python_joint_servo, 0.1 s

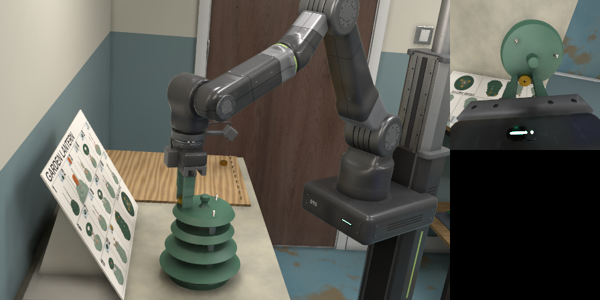R joints -10 48 61 0 71 -157, 674 39 994, 0 0 -100, 23 97 0, 31. Torso joints 483. Base. Camera 1223 917 1478, -56 -76 -34, -82 56 9
arm.servo_j([-0.171, 0.843, 1.069, -0.003, 1.231, -2.733])
arm.gripper.move(0.031)
torso.move(0.483)
base.move(0.000, 0.000, 0.000)

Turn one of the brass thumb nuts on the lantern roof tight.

arm.servo_j([-0.169, 0.842, 1.072, 0.000, 1.226, -2.915])
arm.gripper.move(0.000)
